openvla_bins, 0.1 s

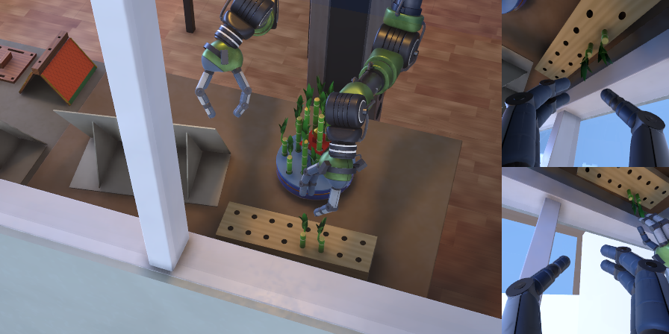R -58 -126 1654, 4 99 15, 99 -6 15, 41, tips 0 -29 146, 12 28 147, -12 28 147. L 144 77 1711, -39 65 65, 36 76 -54, 41, tips 0 30 146, 12 -29 147, -12 -28 147. Base. Camera 1602, -2 -65 -76

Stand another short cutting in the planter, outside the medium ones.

128 128 128 128 128 128 83 128 128 128 128 128 128 128 128 128 128 130 131 128 144 130 83 128 128 128 128 128 128 128 128 128 128 128 128
